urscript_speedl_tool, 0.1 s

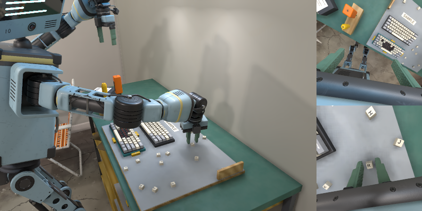R 124 617 915, -4 99 16, 98 0 22, 28. L -263 200 1197, 0 100 0, 66 0 -75, 110. Base. Camera 1516, -2 43 90, 100 5 0

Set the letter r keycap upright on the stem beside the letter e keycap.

speedl(in_tool([-0.005, 0.000, 0.002, 0.00, 0.00, 0.00]), a=5) # right
rq_move(191) # right
speedl(in_tool([0.000, 0.000, 0.000, 0.00, 0.00, 0.00]), a=5) # left
rq_move(0) # left
set_base([0.000, 0.000, 0.00])
